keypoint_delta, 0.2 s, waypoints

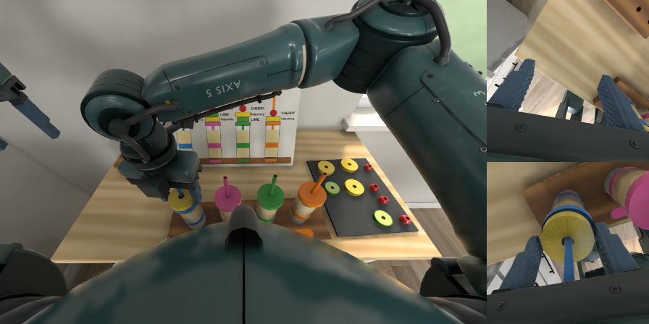R -130 307 164, 0 100 0, 100 0 -10, 60. L -412 203 233, 0 100 -1, 91 0 42, 71. Base. Head 0 50. Camera 472, 0 77 64, 100 0 0

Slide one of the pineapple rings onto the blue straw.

R500500500491500501509500499 B500500500
